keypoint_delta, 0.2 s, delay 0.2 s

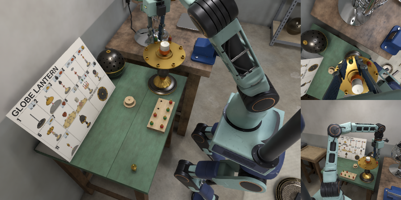R 23 563 795, 0 100 -1, 90 0 43, 32. Camera 799, 0 79 61, 100 0 0

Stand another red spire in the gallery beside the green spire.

R513462469500501504501501500
